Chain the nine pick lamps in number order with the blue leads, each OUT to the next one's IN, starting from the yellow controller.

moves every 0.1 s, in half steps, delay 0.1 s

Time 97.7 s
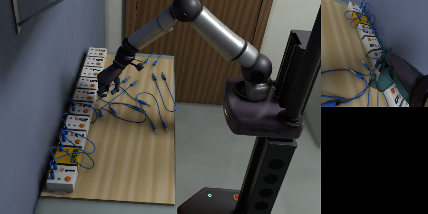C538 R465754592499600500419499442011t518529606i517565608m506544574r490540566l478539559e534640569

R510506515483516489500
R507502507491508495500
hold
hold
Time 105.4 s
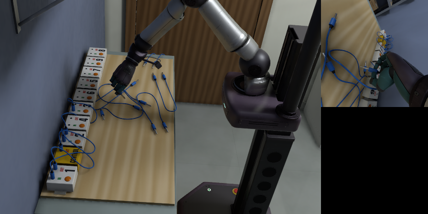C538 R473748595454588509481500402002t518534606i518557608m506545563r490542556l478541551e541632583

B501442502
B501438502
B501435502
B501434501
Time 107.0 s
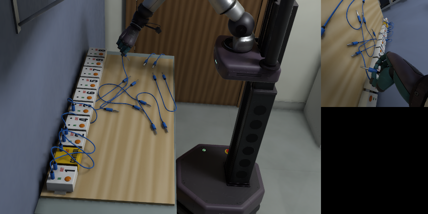C538 R475748670454588508482500402002t518534606i518557608m506545563r490542556l478541551e542632661

hold
R497496483502496504500
R489494456500492508500
R477488420502486516500
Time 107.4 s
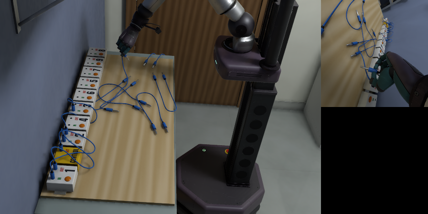C538 R474748669453588508483500401002t518534606i518557608m506545563r490542556l478541551e542631661

R467486390502480521500
R460482371502476527500
R459482361502474530500
R457482359499474530500
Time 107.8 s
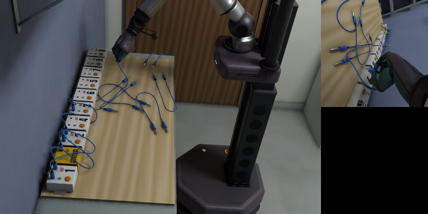C538 R468746650442581503495500400002t518534606i518557608m506545563r490542556l478541551e543631656

R456482358499472530500
R455482360498472528500
R452482360496474530500
R450484361496474530500
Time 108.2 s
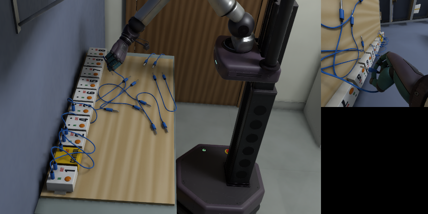C538 R459743626430571492511500401002t518534606i518557608m506545563r490542556l478541551e541632650

R448484364494474530500
R441486368492474528500
R429488374492474528500
R416496389492474526500
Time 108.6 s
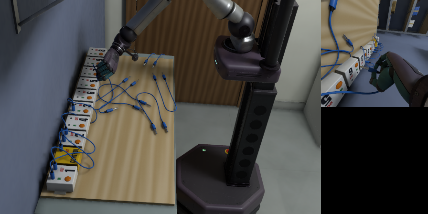C538 R449740603421558479526500403002t518534606i518557608m506545563r490542556l478541551e537638644

R405506406492476523500
R409526430493482519500
R425544453495488514500
R453548477496492510500
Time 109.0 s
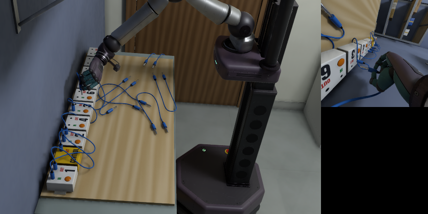C538 R433742586418547467538500407002t518534606i518557608m506545563r490542556l478541551e528652639

R477540492
R492522500
hold
R501502501
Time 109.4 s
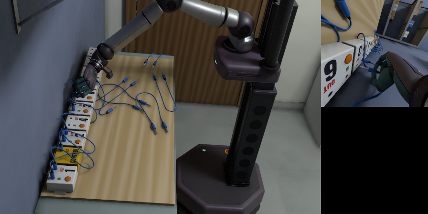C538 R429748584418544464540500408002t518534606i518557608m506545563r490542556l478541551e524663638

hold
hold
R503498503
R503502503496500502500
R502506504489502500500
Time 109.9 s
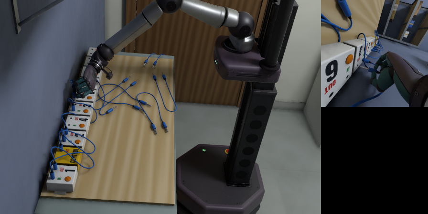C538 R429748584418544464540500408002t518534606i518557608m506545563r490542556l478541551e524664638

R500510506486502500500
R500510506
R502512504
R501512501
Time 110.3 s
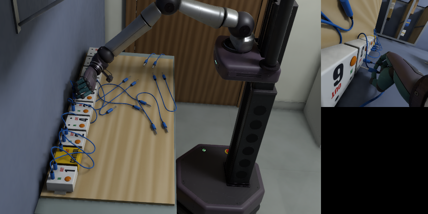C538 R428750584417541462539494408002t518534606i518557608m506545563r490542556l478541551e523667640

R503510500
hold
R503502503
hold
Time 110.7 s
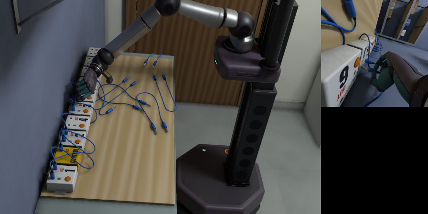C538 R428752584417541462539494408002t517534606i518557608m506545563r490542556l478541551e522668640

hold
R501500501t502514492i503487492m500500501r500501501l500500501
R501504501t504522486i505480486
R501510501t504526482i506476482r500501500
